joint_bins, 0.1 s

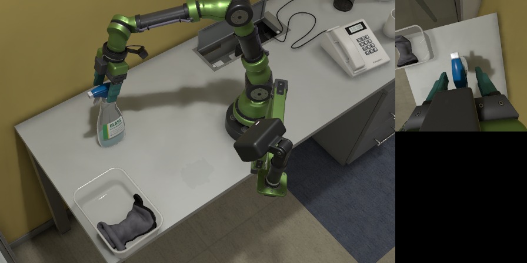R joints -5 14 9 91 -12 70 -52, 448 137 252, 23 21 -95, 69 -73 0, 66. Camera 119 1077 1404, 3 -59 -81, -99 -13 6

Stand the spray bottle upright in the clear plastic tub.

128 130 128 131 130 122 130 72
